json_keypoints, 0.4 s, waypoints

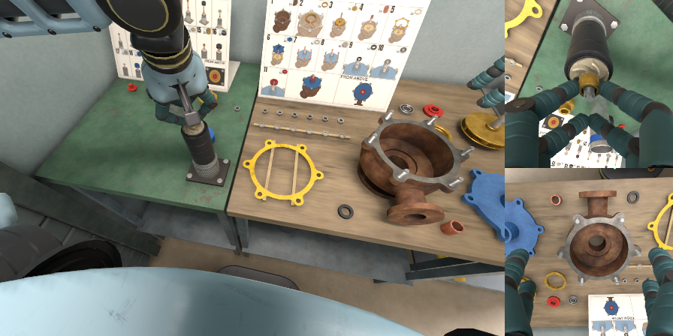R 402 -300 1120, 0 0 -100, 0 100 0, 112, tips 19 -66 131, 19 66 131, -19 66 131, -19 -66 131. L 384 195 1022, 28 20 -94, -58 82 0, 15, tips 18 16 131, 19 -16 131, -19 -7 127, -19 6 128. Base. Camera 120 14 1288, 52 11 -85, 21 -98 0
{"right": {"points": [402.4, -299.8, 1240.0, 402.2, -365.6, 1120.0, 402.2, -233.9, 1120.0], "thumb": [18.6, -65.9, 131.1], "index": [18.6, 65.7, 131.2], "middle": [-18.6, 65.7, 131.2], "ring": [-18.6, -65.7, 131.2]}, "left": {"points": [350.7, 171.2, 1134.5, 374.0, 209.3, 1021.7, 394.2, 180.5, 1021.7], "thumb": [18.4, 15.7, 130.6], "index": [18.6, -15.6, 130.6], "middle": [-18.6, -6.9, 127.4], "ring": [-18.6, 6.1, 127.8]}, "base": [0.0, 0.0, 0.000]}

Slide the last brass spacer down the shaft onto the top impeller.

{"right": {"points": [402.4, -299.6, 1240.0, 402.1, -365.4, 1120.0, 402.1, -233.7, 1120.1]}, "left": {"points": [350.5, 171.7, 1135.7, 373.4, 210.2, 1022.9, 394.5, 180.0, 1022.9], "thumb": [18.4, 17.8, 130.6], "index": [18.6, -17.9, 130.8], "middle": [-18.6, -9.1, 127.5], "ring": [-18.6, 8.2, 127.8]}}
